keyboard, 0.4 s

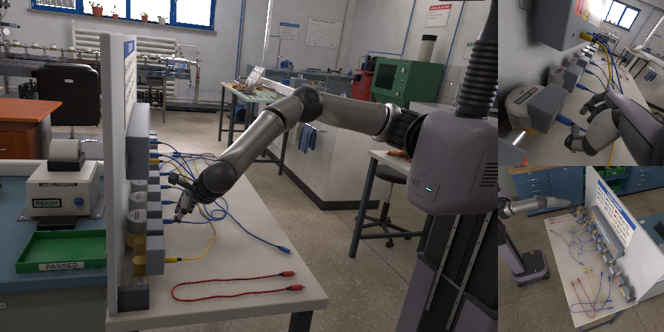R -142 421 781, -46 88 -7, -14 1 99, 13, tips 14 21 90, 14 57 92, 5 36 57, -8 35 51. Base. Camera 1352, 3 32 95, 99 -10 0

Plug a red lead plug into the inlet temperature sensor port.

> d44 r44 w10 e16 x1 thumb 0 1 0 index 0 -1 0 middle 0 1 3 ring 0 0 3
